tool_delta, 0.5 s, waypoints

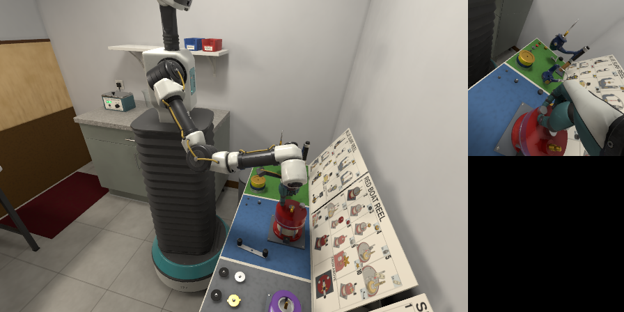R 202 575 650, 0 100 0, 27 0 96, 9, tips 15 29 125, 15 63 126, 6 44 74, -10 40 66, -22 39 60. Base. Camera 712, 1 51 86, 100 -2 0

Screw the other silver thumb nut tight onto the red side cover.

R502499501501500591491t502517494i503480493m500500497r500500497l501500497 B500500500
